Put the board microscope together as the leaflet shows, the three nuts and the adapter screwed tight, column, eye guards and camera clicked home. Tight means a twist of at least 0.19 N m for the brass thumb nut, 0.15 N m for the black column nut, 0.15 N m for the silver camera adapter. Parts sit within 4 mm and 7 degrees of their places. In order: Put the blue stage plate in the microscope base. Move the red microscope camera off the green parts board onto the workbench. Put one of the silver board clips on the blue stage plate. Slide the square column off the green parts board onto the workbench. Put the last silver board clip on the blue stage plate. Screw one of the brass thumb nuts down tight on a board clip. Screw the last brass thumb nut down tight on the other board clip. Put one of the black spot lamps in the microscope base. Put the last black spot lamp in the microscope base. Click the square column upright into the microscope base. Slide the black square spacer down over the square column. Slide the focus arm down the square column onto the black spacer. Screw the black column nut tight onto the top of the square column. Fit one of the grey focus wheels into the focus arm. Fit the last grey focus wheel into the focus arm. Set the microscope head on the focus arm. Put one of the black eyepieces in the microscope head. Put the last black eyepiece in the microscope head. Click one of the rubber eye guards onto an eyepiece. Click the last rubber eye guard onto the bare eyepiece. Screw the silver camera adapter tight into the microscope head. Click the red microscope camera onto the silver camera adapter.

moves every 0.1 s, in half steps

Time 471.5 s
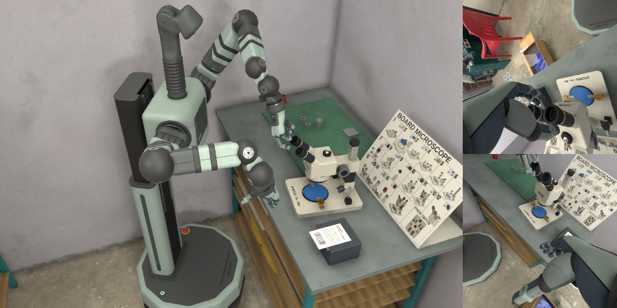C539 R509742481455588515583534544080t513490603i518589604m503590605r489590602e445683458 L542736549569571513538449578047t512491604i520431605m505430605r492467554e505663623

L488490502
hold
L499498503
hold
L499496503
L499482503
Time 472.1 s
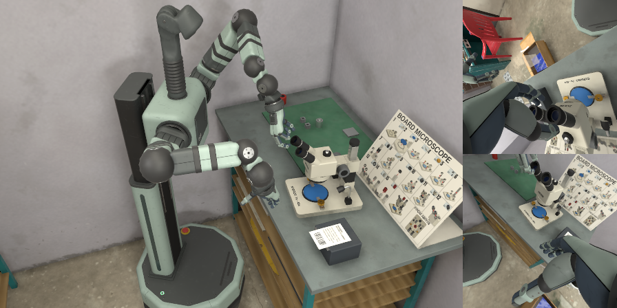C539 R510742481455588515583534544080t513490603i518589604m503590605r489590602e445683458 L541735549569571513538449578047t512491604i520431605m505430605r492466555e504663623

L499468503
L497464503
L497470503
L499482503
hold
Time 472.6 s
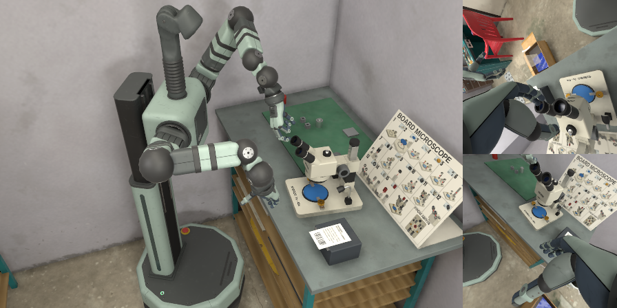C539 R509742481455588515583534544080t513490603i518589604m503590605r489590602e445683458 L541727549569571513538449578047t512491604i520431605m505431605r492466555e501660624

L499498503
hold
B500499500
B504493500
B510483500
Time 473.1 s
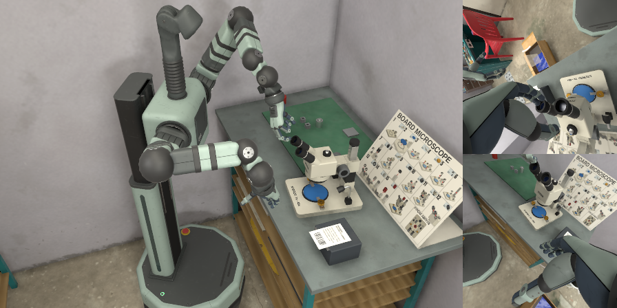C539 R510742480455588515583534544080t513490603i518589604m503590605r489590602e446683457 L541727548569571512538450578047t512491604i520431605m505431605r492466555e501660623

B517471500
B522460500
B526453500
L498500492500500500500 B529449499
B530448499
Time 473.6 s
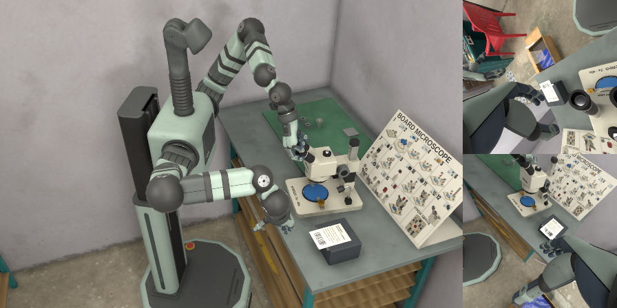C539 R518743453455588515583534544080t513490603i518589604m503590605r489590602e453683433 L550728521569571512538450578047t512491604i520431605m505431605r492466555e509661599

B528450500
B525456500
B520464500
B514475500
B507487500
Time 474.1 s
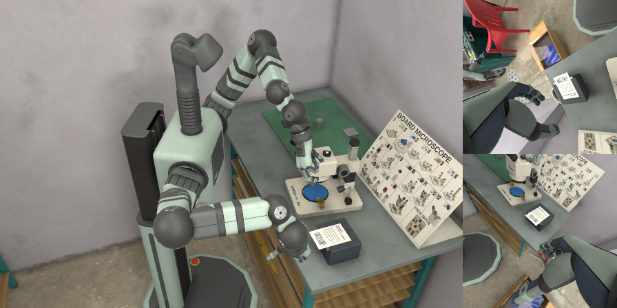C539 R525743431455588516583534544080t513490603i518589604m503590605r489590602e460683409 L556728499569571513538449578047t512491604i520431605m505431605r492466555e516660576

hold
hold
hold
hold
hold
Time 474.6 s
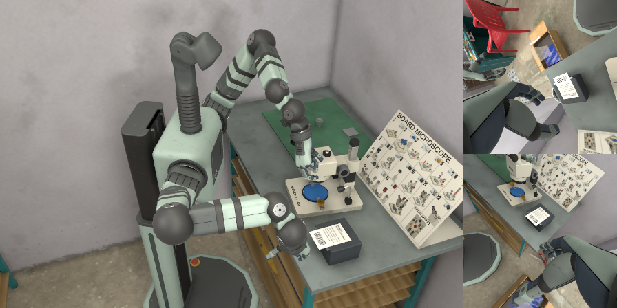C539 R525742432455588515583534544080t513490603i518589604m503590605r489590602e461683408 L556727500569571512538450578047t512491604i520431605m505431605r492466555e517660575

hold
hold
hold
R497498505 L507498523494488502500t500498500i500502500m500502500
L522498541491474505500t500496500m500501500
